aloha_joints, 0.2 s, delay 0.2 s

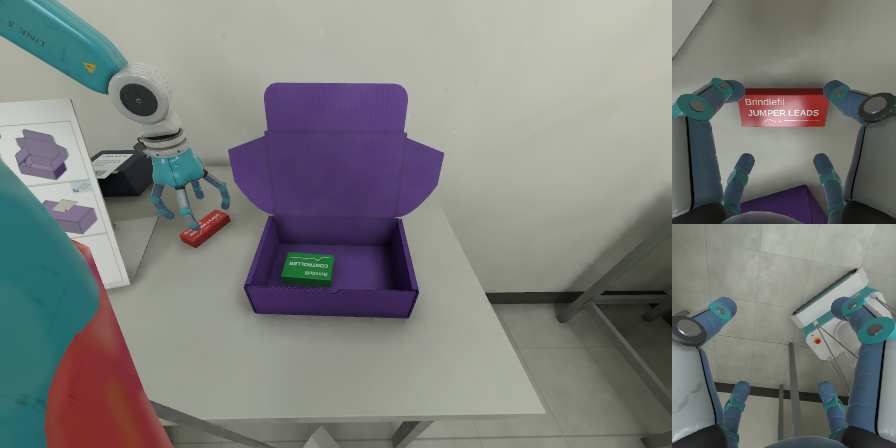R joints 38 103 -113 133 27 -32 -24, 105 -471 75, 0 0 -100, -13 99 0, 102, tips 0 -58 123, 57 0 123, 0 58 123, -57 0 123. L joints 21 92 -70 108 -106 42 88, 251 531 61, 0 1 -100, 51 86 1, 87, tips 0 50 123, 50 0 123, 0 -50 123, -50 0 123. Torso joints 580. Base. Head 42 42. Camera 137 56 381, 55 50 -67, 67 -74 0
[0.360, 1.613, -1.218, 1.878, -1.852, 0.726, 1.535, 0.69, 0.000, 0.050, 0.123, 0.050, 0.000, 0.123, 0.000, -0.050, 0.123, -0.050, 0.000, 0.123, 0.664, 1.791, -1.973, 2.318, 0.471, -0.552, -0.426, 0.81, 0.000, -0.058, 0.123, 0.057, 0.000, 0.123, 0.000, 0.058, 0.123, -0.057, 0.000, 0.123, 0.580, 0.000, 0.000, 0.000, 0.733, 0.732]

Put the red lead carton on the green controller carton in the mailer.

[0.335, 1.500, -1.243, 1.762, -1.907, 0.686, 1.547, 0.70, 0.000, 0.051, 0.123, 0.051, 0.000, 0.123, 0.000, -0.051, 0.123, -0.051, 0.000, 0.123, 0.662, 1.786, -1.973, 2.315, 0.468, -0.552, -0.422, 0.81, 0.000, -0.057, 0.123, 0.058, 0.000, 0.123, 0.000, 0.058, 0.123, -0.057, 0.000, 0.123, 0.581, 0.000, 0.000, 0.000, 0.733, 0.732]
